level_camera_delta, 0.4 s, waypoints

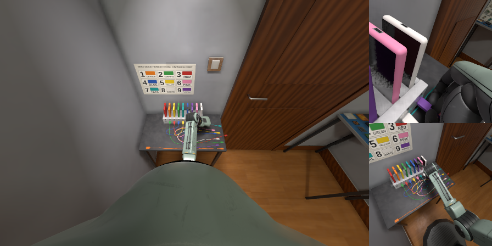R 136 835 576, -12 96 24, 97 5 24, 1, tips 19 41 129, 24 69 131, 8 54 76, -14 52 68. Base. Camera 1644, 0 82 58, 100 0 0

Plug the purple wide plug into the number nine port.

R499500504500499500499t504515492i503486492m500500500r500500500 B500500500
